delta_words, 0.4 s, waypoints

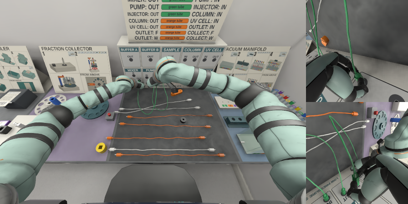R 19 374 428, 29 64 71, -91 41 0, 3, tips 15 27 91, 15 49 92, 6 38 52. L -93 467 548, -12 32 94, -87 -49 6, 3, tips 17 -28 90, 16 -48 92, 6 -38 53. Base. Head 0 46. Camera 1391, 0 78 62, 100 0 0

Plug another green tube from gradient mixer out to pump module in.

R right 0 close 3t501507496i501493497m500500500 L left 1 away 5 tipaway 0 close 3t501474482i505523482m500500501 B500500500
